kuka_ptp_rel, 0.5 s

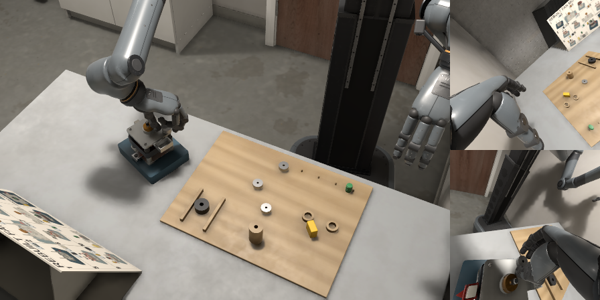R joints 16 73 -27 78 111 -90 -115, 417 -482 120, 0 0 -100, -35 94 0, 26, tips 17 25 123, 25 68 125, 6 67 125, -13 40 66. L joints 23 8 -25 123 10 -103 17, 522 61 316, 0 0 -100, -93 36 0, 96, tips 17 13 122, 29 -106 123, 6 -107 125, -18 -107 121. Torso joints 776. Base. Camera 1204 -129 1038, -62 -16 -77, -22 98 -3

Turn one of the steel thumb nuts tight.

R: PTP_REL {A1 3.91, A2 -2.49, A3 -2.86, A4 -1.64, A5 -4.73, A6 -6.27, A7 -8.98}
R: GRIP(18.5)
R: SET_thumb({thumb_x 0.9, thumb_y -0.6, thumb_z 0.1})
R: SET_index({index_x -0.2, index_y -5.3, index_z 0.2})
R: SET_middle({middle_x 0.0, middle_y -9.4, middle_z 0.2})
L: PTP_REL {A1 0.08, A2 -0.03, A3 -0.05, A4 -0.11, A5 -0.03, A6 0.01, A7 0.04}
